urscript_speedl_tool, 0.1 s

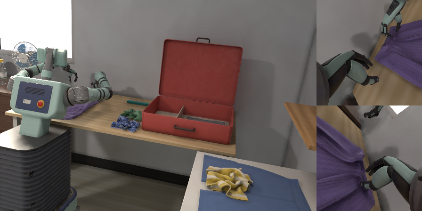R -474 693 2413, 6 97 24, -51 -18 84, 28, tips 12 19 105, 18 60 106, 3 60 106. L -677 626 2418, 0 100 0, -64 1 -77, 33, tips 13 -17 105, 18 -62 106, 3 -62 105. Base. Camera 748, 2 31 95, 100 -8 0

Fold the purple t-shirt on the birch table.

speedl(in_tool([0.075, -0.112, -0.096, 0.14, 0.17, -0.24]), a=5) # right
rq_move(162) # right
set_thumb([0.000, 0.000, 0.000]) # right
set_index([0.000, 0.000, 0.000]) # right
set_middle([0.000, 0.000, 0.000]) # right
speedl(in_tool([0.051, 0.091, -0.015, 0.00, 0.00, 0.53]), a=5) # left
rq_move(151) # left
set_thumb([0.000, 0.000, 0.000]) # left
set_index([0.000, 0.000, 0.000]) # left
set_middle([0.000, 0.000, 0.000]) # left
set_base([0.000, 0.000, 0.00])
